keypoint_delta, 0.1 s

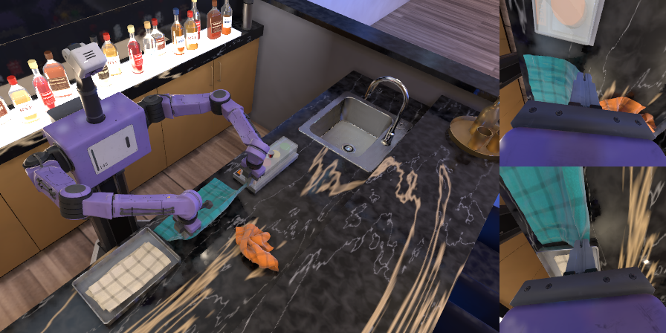R -143 1143 701, -8 99 7, 75 11 -65, 2. L 90 1142 967, -8 99 7, 75 10 -65, 2. Base. Camera 1261, 6 73 68, 100 -8 0

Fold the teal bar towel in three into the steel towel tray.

R521534480497498504490499510 L521533482492499507499498501 B500500500
